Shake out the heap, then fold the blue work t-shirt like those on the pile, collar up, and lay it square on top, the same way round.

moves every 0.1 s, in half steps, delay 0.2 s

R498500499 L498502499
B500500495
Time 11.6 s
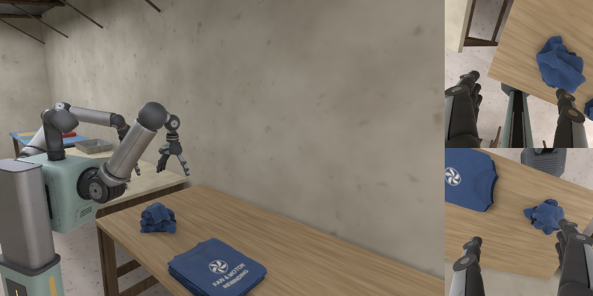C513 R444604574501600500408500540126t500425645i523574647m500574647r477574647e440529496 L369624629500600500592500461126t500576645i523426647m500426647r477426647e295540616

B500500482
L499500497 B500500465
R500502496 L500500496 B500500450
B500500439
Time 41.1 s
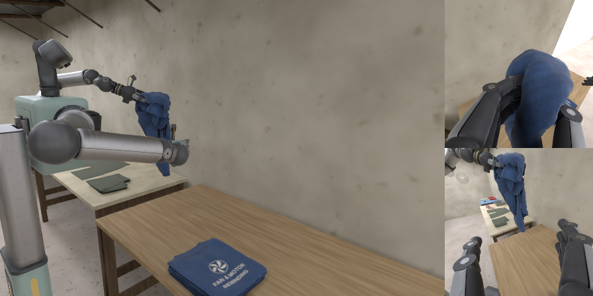C513 R450564523474515595597500526126t500425645i523574647m500574647r477574647e408531402 L408524621593536507508500400012t500531644i523504645m500502645r477505643e272500643

L494386493
L496566503
L498716510499500497500e485586546
L494732504e488592545
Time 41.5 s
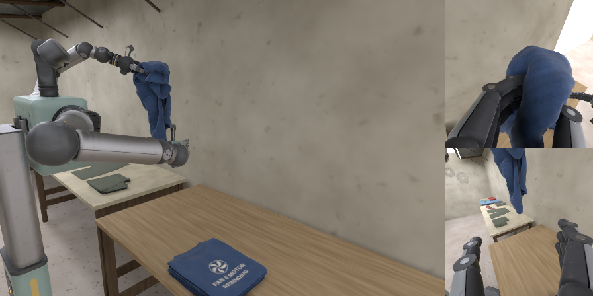C513 R450564522474515596597500526126t500425645i523574647m500574647r477574647e408531402 L408490619593536508508501400012t500531644i523504645m500502645r477505643e274491638

L491628496496502498500
L498458495500502500500
L502304496e510420460
L501264494502500501500e515402450
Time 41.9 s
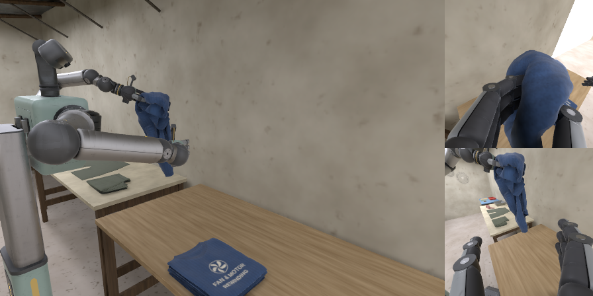C513 R450564523474515595597500526126t500425645i523574647m500574647r477574647e408531402 L408525621593536507508500400012t500531644i523504645m500502645r477505643e272501643

L495362491
L496468498
hold
hold
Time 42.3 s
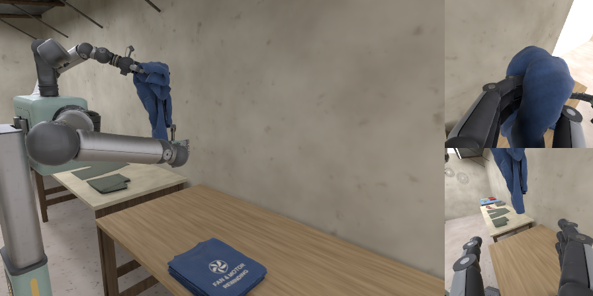C513 R450565522474515596597500526126t500425645i523574647m500574647r477574647e408531402 L408489619593536507508500400012t500531644i523504645m500502645r477505643e274488636

hold
L497500496
hold
hold
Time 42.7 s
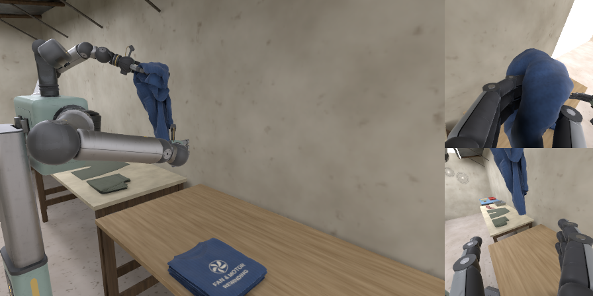C513 R450564523474515595597500526126t500425645i523574647m500574647r477574647e408531402 L408489620593536507508500400012t500531644i523504645m500502645r477505643e274488636

hold
hold
hold
hold
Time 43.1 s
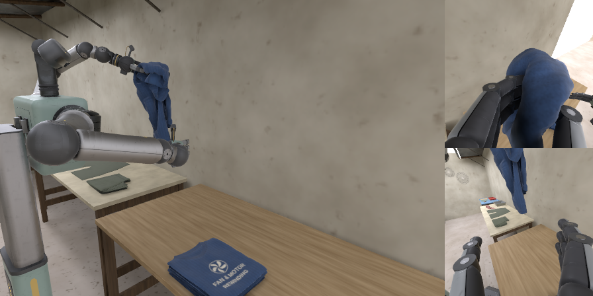C513 R450564522474515596597500526126t500425645i523574647m500574647r477574647e408531402 L408489620593536507508500400012t500531644i523504645m500502645r477505643e274488636

hold
hold
hold
hold
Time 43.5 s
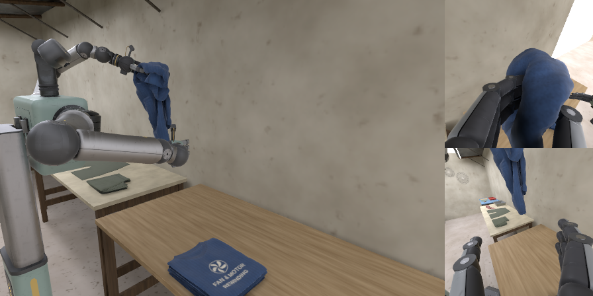C513 R450564522474515596597500526126t500425645i523574647m500574647r477574647e408531402 L408489620593536507508500400012t500531644i523504645m500502645r477505643e274488636

hold
hold
hold
hold
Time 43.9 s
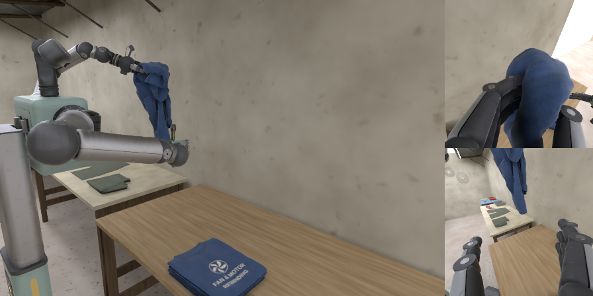C513 R450564522474515596597500526126t500425645i523574647m500574647r477574647e408531402 L408489620593536507508500400012t500531644i523504645m500502645r477505643e274488636

hold
hold
hold
hold
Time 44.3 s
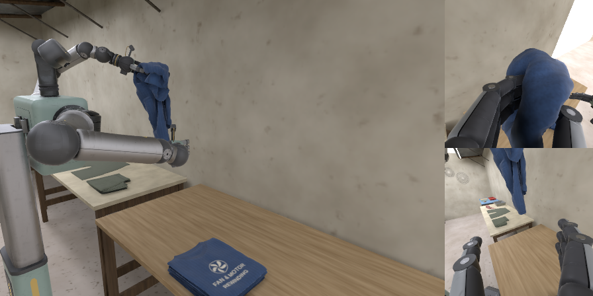C513 R450564522474515596597500526126t500425645i523574647m500574647r477574647e408531402 L408489620593536507508500400012t500531644i523504645m500502645r477505643e274488636

hold
hold
hold
hold
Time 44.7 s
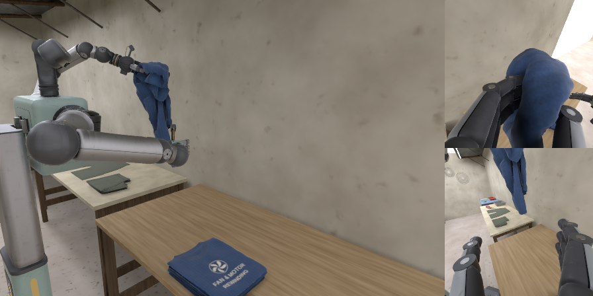C513 R450564522474515596597500526126t500425645i523574647m500574647r477574647e408531402 L408489620593536507508500400012t500531644i523504645m500502645r477505643e274488636

hold
hold
hold
hold
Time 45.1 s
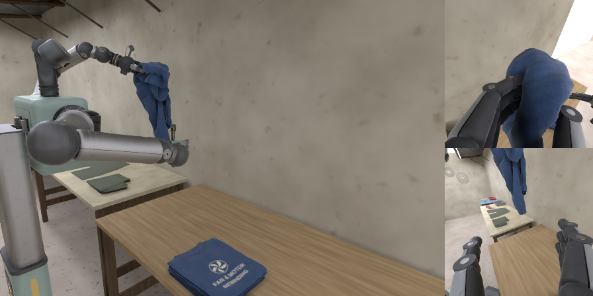C513 R450564522474515596597500526126t500425645i523574647m500574647r477574647e408531402 L408489620593536507508500400012t500531644i523504645m500502645r477505643e274488636

R496506509502498501500 L496502498500506500500
R492512521504492502500t500504500i500496500m500496500r500496500 L494500499501510498500
R490518535505486504500t500507500i500493500m500493500r500493500 L493500501501514498500
R489524543506484505500t500510500i500490500m500490500r500490500 L492502498500520500500
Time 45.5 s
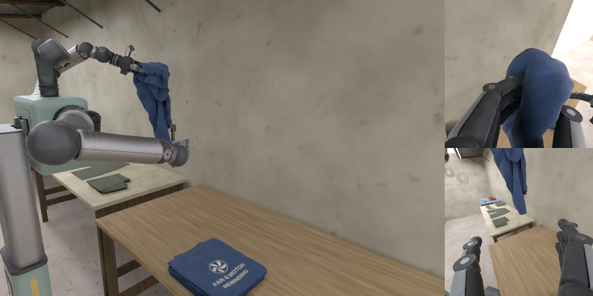C513 R450565524473514595596500527126t500425645i523574647m500574647r477574647e411532403 L408489620593536505506500400012t500531644i523504645m500502645r477505643e273489637

R489526548506482505500t500510500i500490500m500490500r500490500 L492502498500522500500
R487524547506482505500t500509500i500490500m500490500r500490500 L490500498499522497500
R488524545507482503500t500507499i500490499m500490499r500490499 L490500498499522497500
R485524546507482503500t500506499i500496499m500496499r500496499 L490500498500524500500
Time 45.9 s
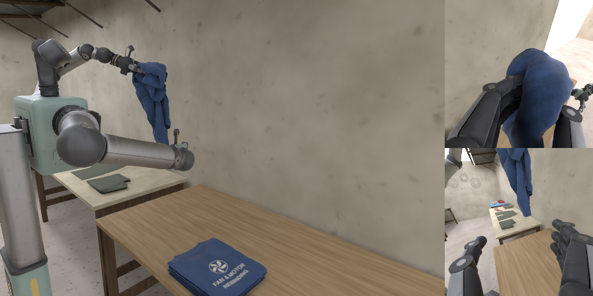C513 R448570533461509592592502539107t500436646i523561647m500561647r477561647e426535410 L407489619593535493492500400012t500531644i523504645m500502645r477506643e271494639

R487524547506482505500t500506500i500496500m500496500r500496500 L490500498500522500500
R487526547508482506500t500505501i500495500m500495500r500495500 L490500498500522500500
R488526545508482506500t500497500i500499500m500499500r500499500 L490500498500522500500
R490524546506482505500t500499499 L490500498499522497500
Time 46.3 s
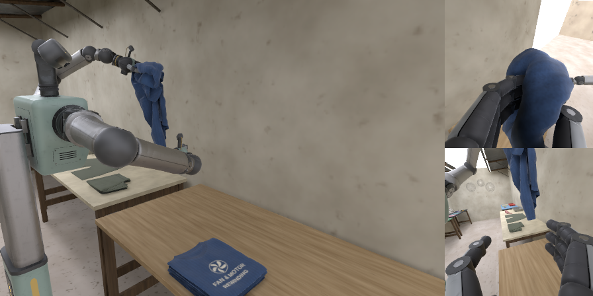C513 R445575544448502585585503552093t500443645i523554646m500554646r477554646e442538422 L405489619591535478476500403011t500531644i523505644m500502645r477506643e271498641

R488524545506482505500t500501499i500500501m500500501r500500501 L490502498499522497500i500512493
R487524547506482505500t500503499i500501500m500501500r500501500 L490502498500522500500
R487526547506484505500t500503500 L493500497500522500500
R487526547506484505500 L493500497500522500500
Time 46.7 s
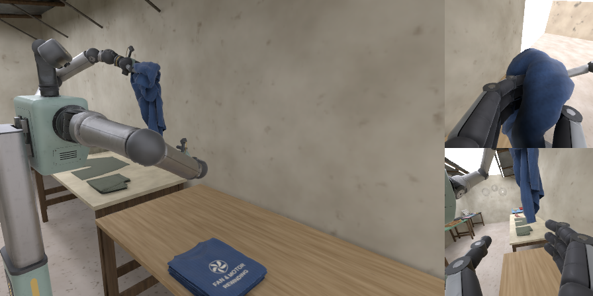C513 R443580554437495577577503564092t500443645i523553647m500553647r477553647e454542437 L404489618587534464461500408011t500531644i523505644m500502645r477506643e272500643

R487524547509482504500 L491500496500522500500
R485524546509482504500 L491500496500522500500
R485524546506482505500 L490500498498522499500
R487524547506482505500 L490502498498522499500
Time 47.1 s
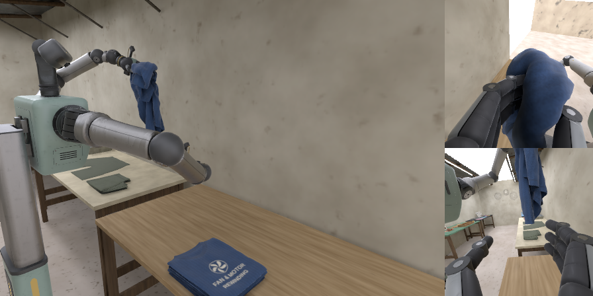C513 R440585565427489567568501574090t500445645i523553647m500553647r477553647e463549453 L403489618580535450447500415011t500531644i523505644m500502645r477506643e275501644

R489520537505486504500 L493502497501518498500
R491514524504492502500 L495502497500512500500
R495506511504496502500 L495500496500508500500
hold
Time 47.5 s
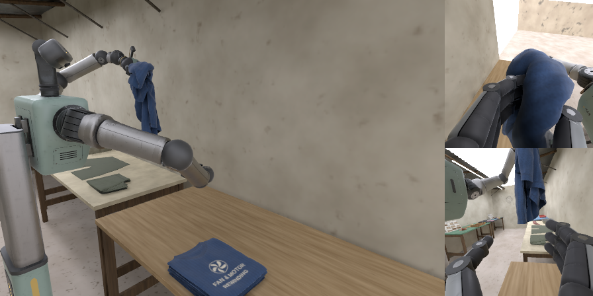C513 R438590574420484558558501581090t500445645i523553647m500553647r477553647e465557466 L402490618572534440436500423011t500531644i523505644m500502645r477506643e277501645

hold
R498500499
hold
hold
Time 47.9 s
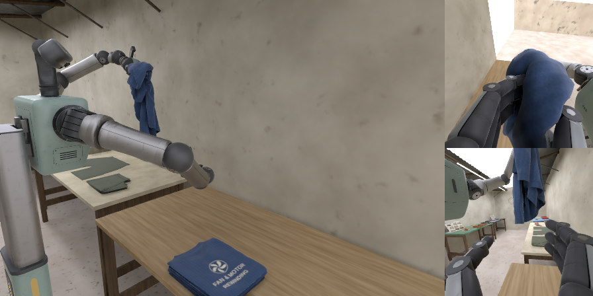C513 R438590575419482557557500582090t500445645i523553647m500553647r477553647e465558467 L401489617571534438434500425011t500531644i523505644m500502645r477506643e278501645

hold
hold
hold
hold
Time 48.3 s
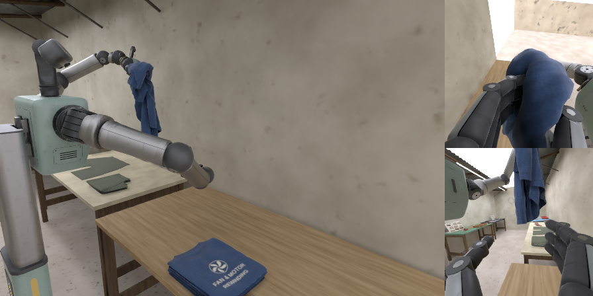C513 R438590575419482557558500582090t500445645i523553647m500553647r477553647e465558467 L401489617571534438434500425011t500531644i523505644m500502645r477506643e278501645

hold
hold
hold
L496500498500500500500
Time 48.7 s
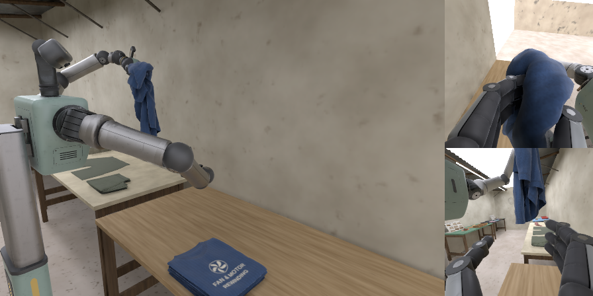C513 R438590575419482557558500582090t500445645i523553647m500553647r477553647e465558467 L401489617571534438434500425011t500531644i523505644m500502645r477506643e278501645

hold
hold
hold
hold
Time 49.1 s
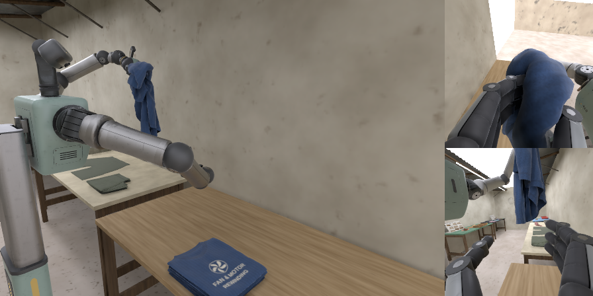C513 R438590575419482557558500582090t500445645i523553647m500553647r477553647e465558467 L401489617571534439435500424011t500531644i523505644m500502645r477506643e278501645

hold
hold
hold
hold
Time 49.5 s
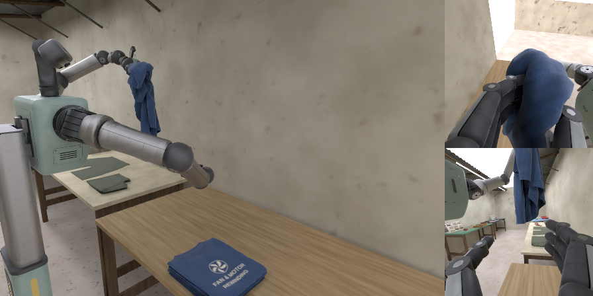C513 R438590575420482557558500582090t500445645i523553647m500553647r477553647e465558467 L401489617571534439435500424011t500531644i523505644m500502645r477506643e278501645

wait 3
R487498505t500503500i500497500m500497500r500497500e498506495
R476496513t500506500i500493500m500493500r500493500e499506497
R464492521499500497500t500509500i500495500m500495500r500495500e499504502
R455488530t500504500i500495500m500495500r500495500e499506506
R450488532499500497500t500501500i500495500m500495500r500495500e499508511
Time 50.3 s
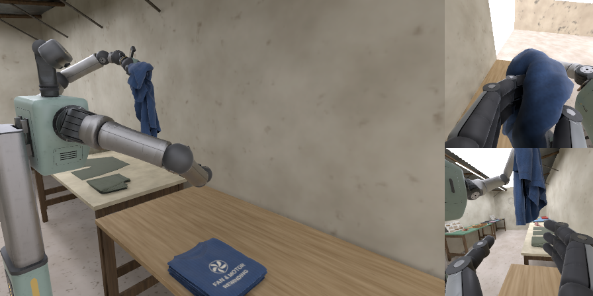C513 R434589578419483557558500582080t500450645i523548646m500548646r477548646e465559467 L401489617571534439435500424011t500531644i523505644m500502645r477506643e278501645

R450488532t500500499i500495500m500495500r500495500
R452488533499500497500t500502500
R452486533t500503500
R450488532496500498500t500500501
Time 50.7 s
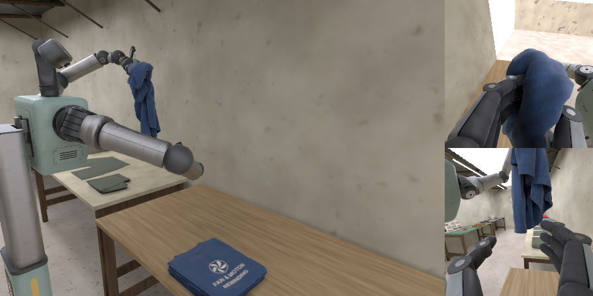C513 R424586586419484557557499582074t500452645i523544646m500544646r477544646e465560470 L401489617571534439435500424011t500531644i523505644m500502645r477506643e278501645

R451488530t500505500i500496500m500496500r500496500
R462490524499500497500t500501500i500499500m500499500r500499500
R472494518t500501500
R485498508t500501500i500502500m500502500r500502500
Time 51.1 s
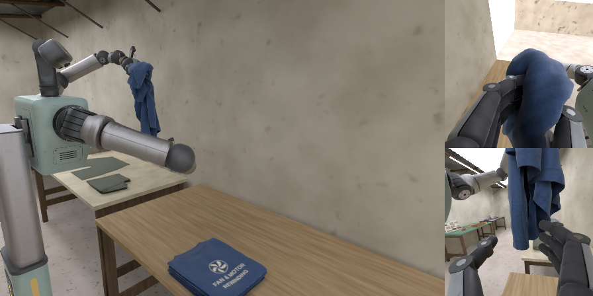C513 R414584593419486557557500582069t500455645i523541646m500541646r477541646e466561475 L401489617571534439435500424011t500531644i523505644m500502645r477506643e278501645

hold
Ri500501500m500501500r500501500
hold
hold
hold
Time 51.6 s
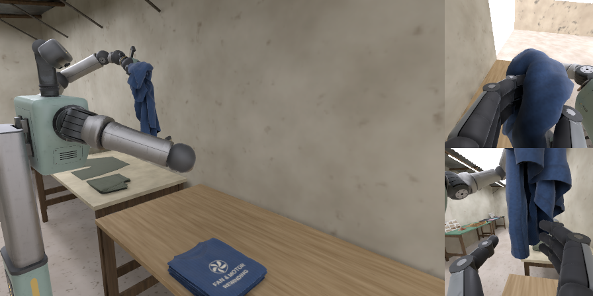C513 R413583594419486557557500582070t500455645i523543646m500543646r477543646e466561477 L401489617571534439435500424011t500531644i523505644m500502645r477506643e278501645

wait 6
Rt500501500i500499500m500499500r500499500
Rt500504500i500495500m500495500r500495500
Rt500505500
Rt500505500i500495500m500495500r500495500
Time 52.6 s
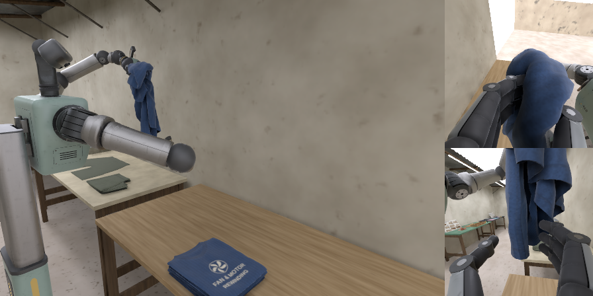C513 R413583594419486557557500582068t500456645i523542646m500542646r477542646e466561477 L401489617571534439435500424011t500531644i523505644m500502645r477506643e278501645

Rt500505500i500495500m500495500r500495500
Rt500505500i500495500m500495500r500495500
Rt500505500i500495500m500495500r500495500
Rt500505500i500495500m500495500r500495500
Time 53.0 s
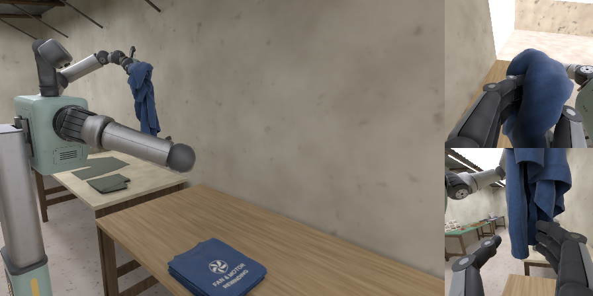C513 R413583594419486557557500582056t500461645i523535647m500535647r477535647e466561477 L401489617571534439435500424011t500531644i523505644m500502645r477506643e278501645

Rt500505500i500495500m500495500r500495500
Rt500505500i500495500m500495500r500495500
Rt500505500i500495500m500495500r500495500
Rt500505500i500495500m500495500r500495500
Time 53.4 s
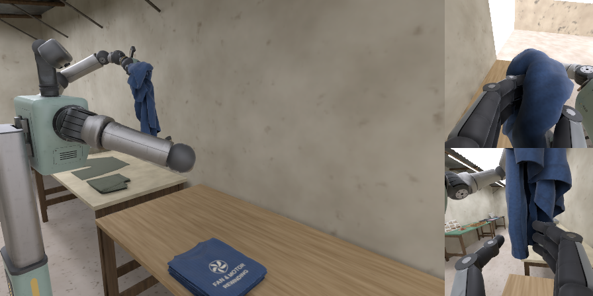C513 R413583594419486557557500582045t500467645i523530647m500530647r477530647e466561477 L401489617571534439435500424011t500531644i523505644m500502645r477506643e278501645

Rt500506500i500495500m500495500r500495500
Rt500506500i500495500m500495500r500495500
Rt500506500i500495500m500495500r500495500
Rt500506500i500495500m500495500r500495500
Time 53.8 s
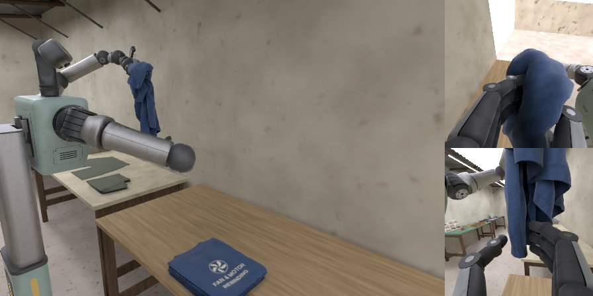C513 R413583594419486557557500582033t500473645i523524647m500524647r477524647e466561477 L401489617571534439435500424011t500531644i523505644m500502645r477506643e278501645

Rt500506500i500495500m500495500r500495500
Rt500506500i500495500m500495500r500495500
Rt500506500i500495500m500495500r500495500
Rt500506500i500495500m500495500r500495500
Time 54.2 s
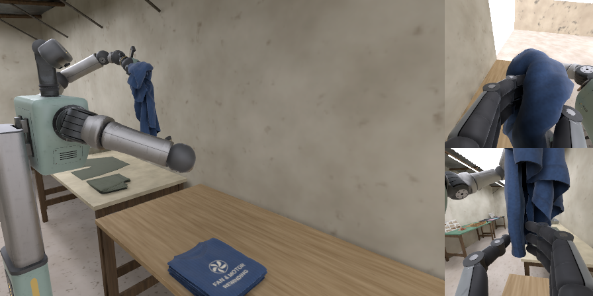C513 R413583594419486557557500582021t500479645i523518647m500518647r477518647e466561477 L401489617571534439435500424011t500531644i523505644m500502645r477506643e278501645

Rt500506500i500495500m500495500r500495500
Rt500506500i500495500m500495500r500495500
Rt500506500i500495500m500495500r500495500
Rt500506500i500495500m500495500r500495500
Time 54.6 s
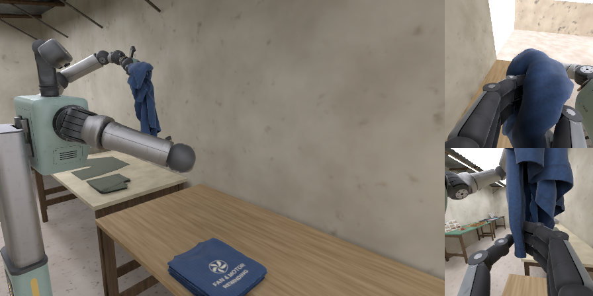C513 R413583594419486557557500582009t500486645i523512647m500512647r477512647e466561477 L401489617571534439435500424011t500531644i523505644m500502645r477506643e278501645

Rt500506500i500495500m500495500r500495500
Rt500506500i500495500m500495500r500495500
Rt500506500i500495500m500494500r500495500
Rt500507499i500494500m500493499r500494500
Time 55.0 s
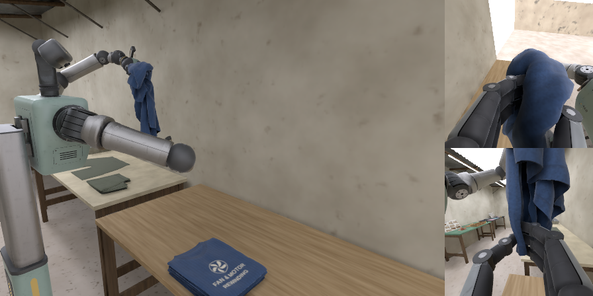C513 R413583594419486557557500582001t500491646i523507647m500509648r477507647e466561477 L401489617571534439435500424011t500531644i523505644m500502645r477506643e278501645

Rt500504498i500497499m500496498r500497499
Rt500515493i500494497m500490496r500494497
Rt500527485i500489494m500483492r500489494
Rt500536475i500484491m500476488r500484491
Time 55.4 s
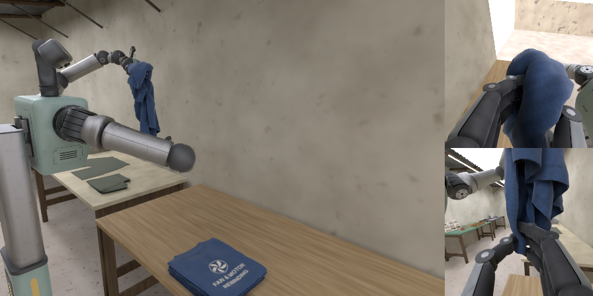C513 R413583594419486557557500582000t500492647i523502646m500509648r477501646e466561477 L401489617571534439435500424011t500531644i523505644m500502645r477506643e278501645

Rt500534476r500488493
Rt500530478i500491495m500473488r500494497
Rt500526481
Rt500523483
